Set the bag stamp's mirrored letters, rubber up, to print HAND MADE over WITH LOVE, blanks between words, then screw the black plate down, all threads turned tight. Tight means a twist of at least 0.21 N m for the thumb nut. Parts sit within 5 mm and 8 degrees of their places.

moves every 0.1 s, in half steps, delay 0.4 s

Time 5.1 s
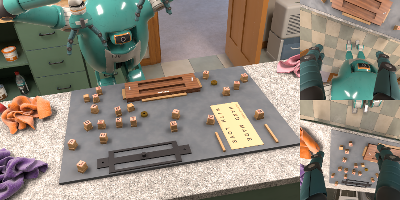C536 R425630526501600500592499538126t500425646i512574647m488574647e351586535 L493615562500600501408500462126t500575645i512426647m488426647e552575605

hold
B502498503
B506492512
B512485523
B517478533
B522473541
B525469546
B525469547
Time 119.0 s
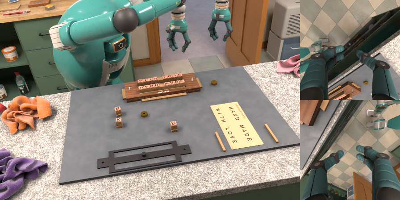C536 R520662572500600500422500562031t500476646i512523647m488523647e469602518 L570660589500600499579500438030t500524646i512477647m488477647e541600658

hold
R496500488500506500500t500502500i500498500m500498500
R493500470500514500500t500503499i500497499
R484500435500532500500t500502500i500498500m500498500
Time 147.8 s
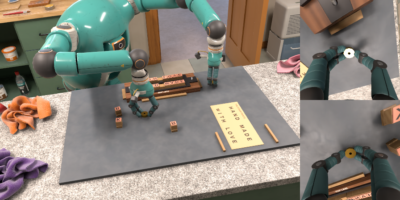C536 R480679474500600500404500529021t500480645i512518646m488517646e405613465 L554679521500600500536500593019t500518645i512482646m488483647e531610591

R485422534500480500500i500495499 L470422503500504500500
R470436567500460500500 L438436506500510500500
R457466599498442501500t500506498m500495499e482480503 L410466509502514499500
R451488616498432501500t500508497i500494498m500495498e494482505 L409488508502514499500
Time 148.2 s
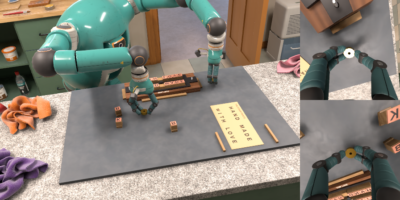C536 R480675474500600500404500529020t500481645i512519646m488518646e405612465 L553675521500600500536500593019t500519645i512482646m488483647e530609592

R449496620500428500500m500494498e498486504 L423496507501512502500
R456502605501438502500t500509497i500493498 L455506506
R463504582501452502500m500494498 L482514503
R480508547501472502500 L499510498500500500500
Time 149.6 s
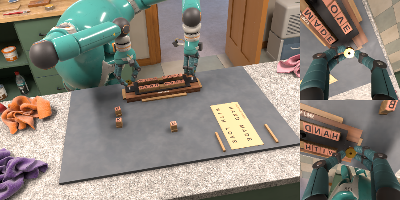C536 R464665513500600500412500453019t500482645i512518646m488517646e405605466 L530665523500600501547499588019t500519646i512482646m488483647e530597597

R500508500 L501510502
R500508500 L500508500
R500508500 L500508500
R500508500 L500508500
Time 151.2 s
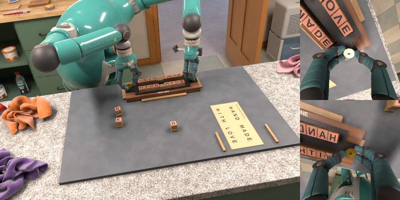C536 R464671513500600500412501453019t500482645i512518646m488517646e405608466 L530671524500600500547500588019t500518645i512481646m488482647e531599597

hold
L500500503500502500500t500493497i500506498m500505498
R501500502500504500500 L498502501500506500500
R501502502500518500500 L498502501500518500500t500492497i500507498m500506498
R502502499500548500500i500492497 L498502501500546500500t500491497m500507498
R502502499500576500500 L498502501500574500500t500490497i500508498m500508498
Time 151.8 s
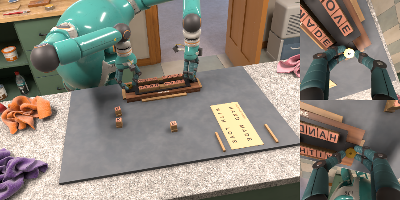C536 R464671513500600500412501453019t500482645i512518646m488517646e405608466 L530671524500600500547500588019t500518645i512482647m488483647e531599597

R502502499500586500500 L498500501502586499500
R502502499500588500500 L498502501502588499500
R500500500500588500500 L498502501502588499500i500508497
R500500500499588498500 L498502501500588500500
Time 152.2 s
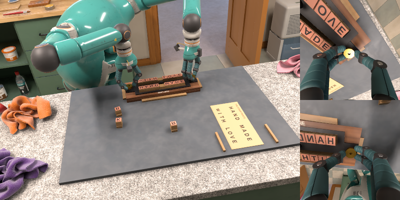C536 R464671513500600500403500476019t500482645i512518646m488517646e405608466 L530671524500600499567501574019t500518645i512482647m488483646e531600597

R500502500499588498500 L498502501500588500500
R500502500500588500500 L498502501502588499500
R500502500500588500500 L498502501502588499500
R500502500500588500500 L498502501502588499500
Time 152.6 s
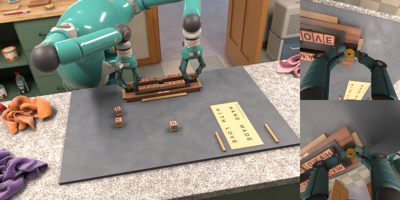C536 R464671513500600500408500540019t500482645i512518646m488517646e405608466 L530671523500600500598500519018t500519646i512482646m488483646e532603597

R501502502499588498500 L498502501500588500500
R501500502499590498500 L498502501500588500500
R501500502502590499500 L498502501502588499500
R501502502502588499500 L498502501502586499500
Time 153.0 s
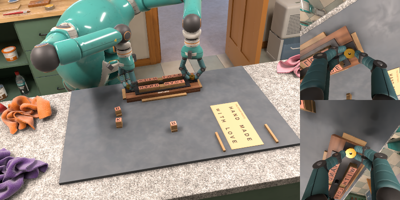C536 R464671512500600500459500591019t500482645i512518646m488517646e405607466 L530671523500600499586500449018t500519646i512483646m488484646e534606598

R501502502500588500500 L497502502502588499500t500489496i500506498m500505498
R501500502500588500500 L498502504500588500500
R500500503499588498500 L498502501500588500500
R500502503499588498500 L498502501502588499500
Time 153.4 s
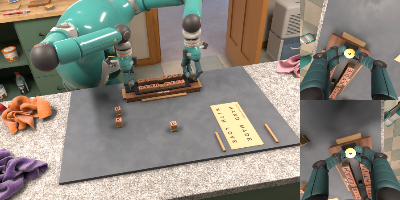C536 R463671512500600500524500597019t500481645i512518646m488516646e405607466 L530671523500600500539500408018t500519646i512483646m488484646e534609597

R501502502502588499500 L498502504502588499500
R501500502502588499500 L498502504500588500500
R502500503500588500500 L500502503500588500500
R502502503500588500500 L500502503502586499500
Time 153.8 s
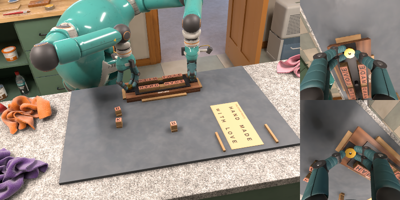C536 R463671512500600500573500569019t500481645i512517646m488516646e405607466 L530671523500600499483499402018t500519646i512483646m488484646e535610598

R502502503499588498500 L500502503502588499500
R502500503499588498500 L500502503502588499500
R502500503500588500500 L500502503500588500500
R502500503502588499500 L500502503500586500500
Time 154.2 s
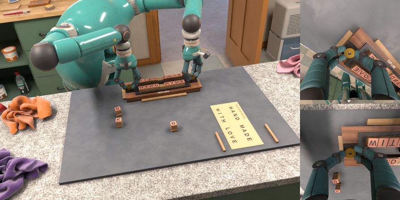C536 R463672513500600500600500501019t500481645i512517646m488516646e405606466 L530671523500600499422500438018t500519645i512482646m488485646e535613598

R502502503500588497500 L500502503502586499500
R504502502499588498500 L500502503502588499500i500509498m500505499
R504500502500588500500 L500504503500588500500
R504500502500588500500 L500504503500588500500
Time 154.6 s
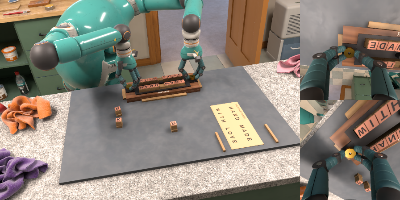C536 R463671513500600500580501440019t500481645i512517646m488516646e405606466 L530671523500600499400500497018t500518645i512482646m488484646e536614598

R504502502500588500500 L501502502502588499500
R504502502499588498500 L501502502502588499500
R503502500499588498500 L501502502501586502500
R503500500500588497500 L501504502501586502500
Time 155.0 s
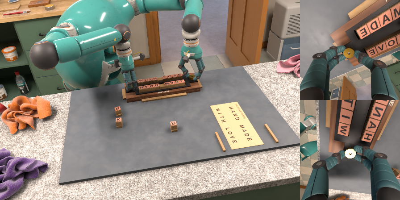C536 R463671513500600500535500406019t500481645i512517646m488516646e405606466 L530672524500600499414500551018t500517645i512481647m488483646e536615598

R504500499502576499500 L498504501500576500500
R503502500500544500500 L498502501502544499500
hold
R503500500 L498502501500502500500t500492497i500510497m500508498
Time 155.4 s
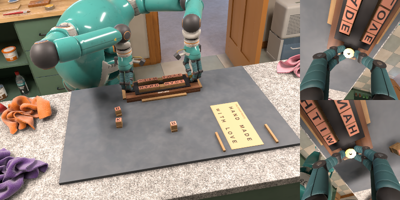C536 R463672513500600500462500407019t500481645i512518646m488517646e405605466 L530672524500600499470500595018t500517645i512481647m488483647e536617598

hold
hold
L500500500500500500500
hold
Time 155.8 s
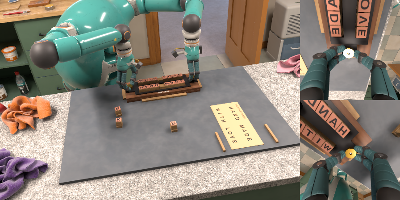C536 R464672513500600500445500417019t500482645i512518646m488517646e405605467 L530671524500600499489501599018t500517645i512481647m488483647e536617598

hold
hold
L500500500
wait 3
Rt500507498i500494499m500495499 L498502501500498500500t500493497i500509497m500506498
R503502500500488500500t500503499i500497499m500498499 L498504501501488502500t500497499i500504499m500502499
R503502500500450500500t500499500i500501500m500501500 L498504501501448502500t500501500i500499500m500499500
R502502499500410500500t500498500i500501500m500502500 L497504500501406502500t500502500i500498500m500498500
R500502500500390500500t500498500i500501500 L497502500501384502500t500503500i500497500m500497500
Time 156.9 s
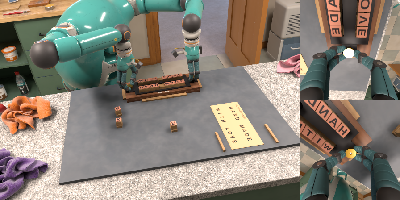C536 R464672513500600500445500417019t500482645i512518646m488517646e405605467 L530671524500600499489501599018t500517645i512481647m488483647e536617598

R500500500500388500500e500504500 L499500498500380500500t500503500i500497500
R500500500501386502500 L500500500500380500500i500498500
R497500500501388502500 L500500500498382501500m500499500
R497500500500388500500 L500500500498380501500t500501500i500501500
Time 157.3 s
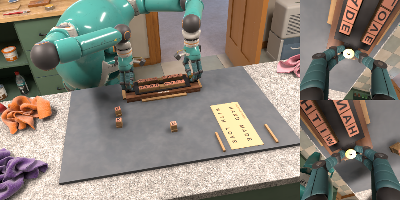C536 R464672513500600500487500401022t500480645i512519646m488520646e405606466 L530672524500600500445500583023t500519645i512479647m488480647e536617598

R499500498500388500500e499504498 L499500498500380500500e497488500
R499500498498388501500 L500500497500382500500
R500500497500388500500 L500500497498382501500
R502502499501388502500 L502502499498380501500
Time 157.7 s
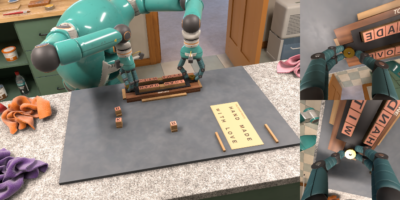C536 R463672513500600500565500424024t500479645i512520646m488520646e405608466 L530672524500600500400500509027t500522645i512477647m488479647e536616598

R502500499501388502500e499504498 L503500500500380500500
R502500499500388500500 L503500500500382500500
R502500499500388500500 L502500499498382501500e498488501
R500500500498388501500 L502500499498380501500
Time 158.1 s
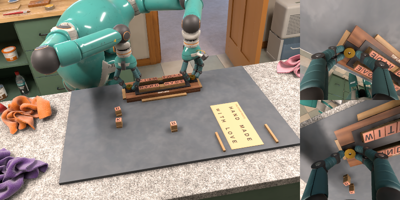C536 R463672513500600500600500507025t500478645i512520646m488520646e405610465 L530672523500600500438500421027t500522645i512478647m488479647e536614598

R500500500498388501500 L501500502498380501500
R502500499500386500500e502506499 L501500502500380503500
R502500499501388502500 L501500502501382502500
R500500500501390502500 L500500500500382500500
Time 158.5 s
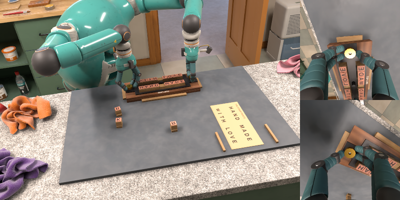C536 R463672513500600500562500578025t500478645i512520646m488520646e405612465 L530672523500600500521500402027t500523645i512478647m488478647e535612598

R501502502500388500500e506504501 L500502500500380500500
R503500500500386500500 L501500502498380501500
R500500500498386501500 L501500502498380501500e498484504
R500500500500388500500 L500500500498380501500
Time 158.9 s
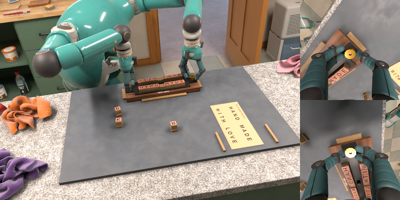C536 R464672513500600501483499599024t500479645i512520646m488520646e405614465 L530672523500600500589500455028t500523645i512478647m488478647e535610598

R500500500500388500500 L498500501501380502500
R500498500500390500500m500501500e504504502 L498500501501382502500
R501500502498388501500 L498500501498390501500
R501502502500388500500 L500500500498430501500
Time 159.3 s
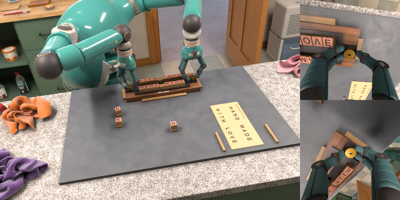C536 R464672513500600501415500553024t500479645i512521646m488520646e406615464 L530672524500600499591500541027t500523645i512479647m488478647e534608598

R501502502501396502500 L500502500500474500500
R500500500500434500500
R500500500500476500500
R500500500500496500500
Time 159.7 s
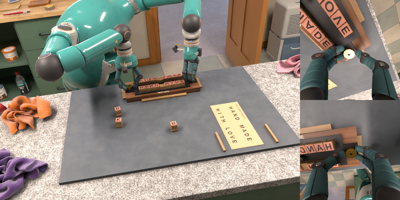C536 R464672513500600500401500484025t500479645i512521646m488521646e407616464 L530672524500600499543501590027t500523645i512478647m488478647e533605598

hold
R500498500t500503501i500496500 Lt500496500i500505500m500505500
R499494498500504500500e498492501 L503498500500504500500t500495500i500506500m500506500
R499492498500516500500t500504500i500496500e496486501 L504494499500516500500t500495500i500506500m500506500
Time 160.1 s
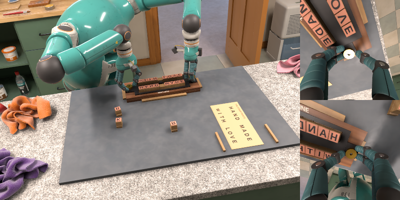C536 R464672513500600500416500446025t500479645i512520646m488521646e407618464 L530672524500600500538500592027t500523645i512478647m488478647e533605598

R499494498500552500500i500495500 L504494499500552500500t500499500i500502499m500502499
R500498500500588500500i500499500m500499500 L503496500500588500500t500496498i500505498m500504498
R500500500500608500500t500506498i500497499m500496499 L501500502502606499500t500492497i500509496m500506497
R500500500499612498500t500509497i500495498m500494499 L501500502502612499500t500490496i500511496m500508497
R500500500499610498500t500505498i500497498m500497499e496484501 L500500500502610499500
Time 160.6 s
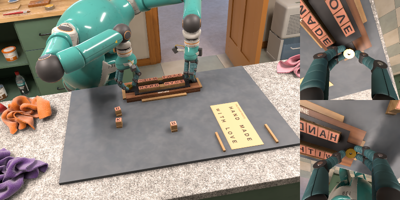C536 R464671513500600500411500455021t500481646i512517647m488521646e406616464 L530671523500600499547501588021t500519646i512481648m488482648e534606598

R500500500500610500500t500506498i500496498m500497499 L500500500502610499500
R498498501502610499500t500506498i500494498m500496499 L501500502499610498500i500509497
R500500503502612499500t500507498m500495499 L501500502500612500500
R501500502500612500500t500509497i500493498 L500500503502612499500
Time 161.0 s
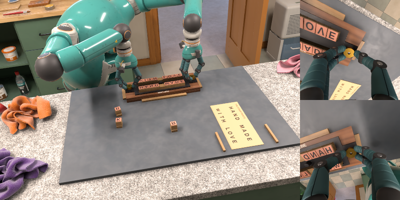C536 R464671512500600500402500521019t500482645i512517647m488520646e406616464 L531671523500600500592501539018t500517645i512482647m488483646e534608598

R501498502500612500500t500510496i500492497m500494498e501488502 L500500503502612499500e500502500
R501498502499612498500 L500500503500612500500
R501500502499612498500 L501500502499612498500
R501500502499612498500 L500500503500612497500
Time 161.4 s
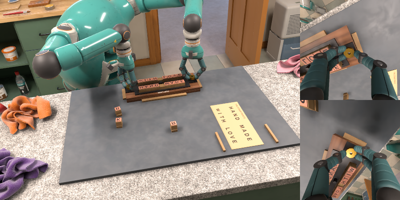C536 R463671512500600501458499591019t500483645i512517646m488519646e405613465 L530671523499600500586500450018t500518645i512483646m488483646e535611597

R501498502499610498500e500486503 L500500503502610499500
R501498502502612499500 L500500503502612499500
R503500500502612499500 L500500503500612500500
R503500500499612498500 L500500503500612500500
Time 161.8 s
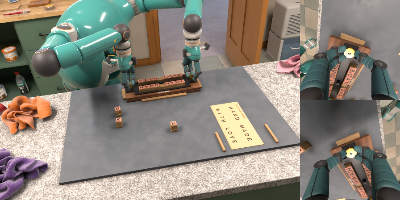C536 R463671512500600500539500592018t500483645i512517646m488519646e405611465 L530671523500600499521499402018t500518645i512484646m488484646e535612598

R503498500499612498500 L500500503502612499500
R503498500499612498500e498490501 L500500503500612497500
R502500499500612500500 L500500503502612499500
R502498499500612500500 L500500503502612499500
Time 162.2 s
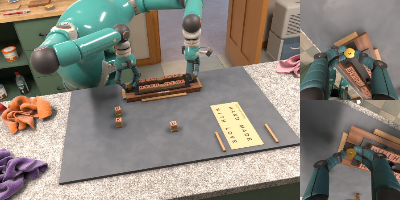C536 R463671513500600501590500543018t500483645i512517646m488518646e404610465 L530671523500600499451499413018t500519645i512484646m488484646e535614598

R503498498499614498500e501486504 L501500502500612500500
R502500499499612498500 L500500503500612500500
R502500499499612498500 L500500503502612499500
R500500497500612500500 L501500502502610499500
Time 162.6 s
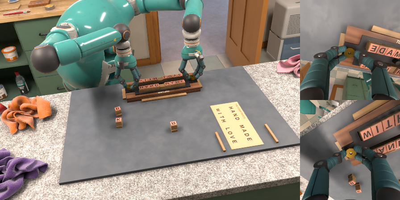C536 R463671513500600501589501454018t500483645i512517646m488518646e405608466 L530671523500600500401500487018t500519645i512484646m488484646e536616598

R500498497500610500500e497488502 L501500502500610500500
R500498497500612500500 L501500502500612500500
R499500498500604500500 L501500502500604497500
R499500498498564501500 L501500502500564497500
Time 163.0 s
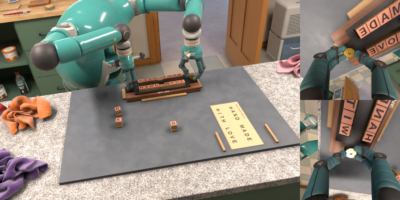C536 R464671513500600501525500403018t500483645i512517646m488518646e405606466 L530671523500600500424500565017t500518645i512483646m488484646e536617598

R499498498498524501500 L500500503500524500500
hold
R497500500
Rt500508497i500494498m500496498 L500500500t500493498i500507498m500505499
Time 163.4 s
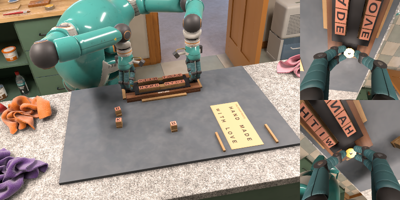C536 R464671513500600501451501413018t500483645i512517646m488518646e405605467 L530671523500600499489501599017t500518645i512483646m488484646e536618598

R497500500500498500500t500503499i500498499m500499499 Lt500498499i500502499m500502499
R497498500500488500500t500499500i500501500m500501500 L500500500500488500500t500501500i500499500m500499500
R497498500500450500500t500498500i500502500m500502500 L498500501500450500500t500502500i500498500m500498500e500490503
R497500500498412501500t500498500i500503500m500503500 L498500501500412500500t500503500i500497500m500497500
R497500500498392501500i500502500 L500500500500392500500t500502500i500498500
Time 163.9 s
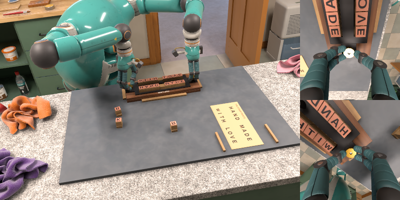C536 R464671513500600501447500415018t500483645i512517646m488518646e405605467 L530671524500600499494501600018t500518645i512482647m488483646e536618598

R498502501500388500500t500499500m500501500e500504500 L499500498498388501500
R500500500500388500500m500499500 L499498498498388501500
R499500498500388500500 L499498498498388501500t500501500
R499500498501388502500t500499500i500501500 L499500498500388500500
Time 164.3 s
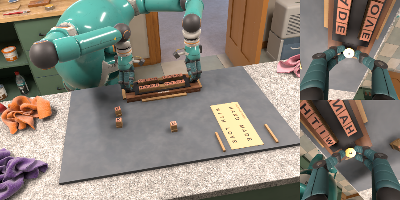C536 R464671513500600500489500401024t500479646i512519646m488521646e405606466 L530671524500600500451500587024t500520645i512479647m488480646e536617598

R499500498501390502500m500500501e500504500 L499500498501390502500m500499500
R500500497500390500500t500499500 L502500499500390503500
R499500498500388500500 L502500499498388501500t500501500e498486501
R500500500498388501500 L502500499500388500500
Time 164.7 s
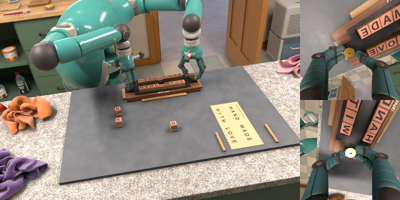C536 R463671513500600500567500425025t500479646i512520646m488521646e405608466 L530671523500600499402500522025t500521645i512479647m488479646e536616598

R500500500498388501500m500501500 L500500500500388500500
R502500499500388500500 L500502500500388500500
R502500499501390502500e499504498 L502500499498390501500
R502500499500390500500 L502500499498388501500
